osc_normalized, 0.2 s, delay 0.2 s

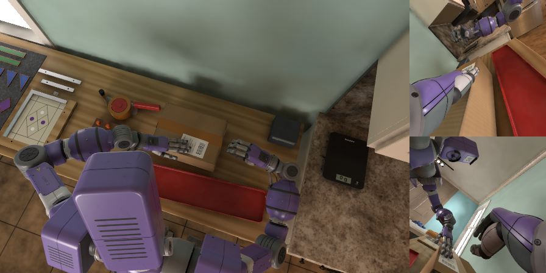R 449 -139 235, 7 90 -44, 4 44 90, 18, tips 15 30 124, 21 63 125, 4 63 125, -13 64 121. L 396 127 110, 6 -13 -99, -37 92 -14, 31, tips 56 -103 74, 27 -144 96, 11 -155 100, -17 -145 98. Base. Camera 135 -131 1219, 33 10 -94, 32 -95 1

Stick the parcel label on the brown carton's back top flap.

[0.000, 0.000, 0.000, 0.000, 0.000, 0.000, 0.62, 0.000, 0.000, 0.000, 0.000, 0.000, 0.000, 0.000, 0.000, 0.000, 0.000, 0.000, 0.000, -0.004, 0.020, 0.000, 0.000, 0.000, 0.000, 0.67, 0.000, 0.000, 0.000, 0.000, 0.000, 0.000, -0.014, -0.001, -0.001, -0.003, 0.001, -0.006, 0.000, 0.000, 0.000]
